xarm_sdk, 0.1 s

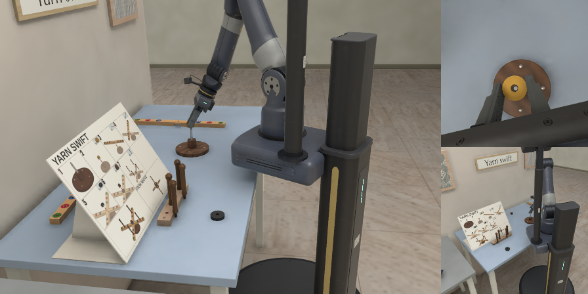R 437 33 118, 37 34 -86, 67 -74 0, 33. Base. Camera -588 1196 670, 56 -73 -39, -80 -59 -4
arm.set_servo_cartesian([437.1, 33.5, 118.0, 179.9, -30.2, 42.2])
arm.set_gripper_position(256)
base.move(0.0, 0.0, 0.0)

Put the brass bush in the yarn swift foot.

arm.set_servo_cartesian([436.7, 34.1, 102.6, 179.9, -30.2, 42.2])
arm.set_gripper_position(217)
base.move(-0.1, 0.1, 0.0)
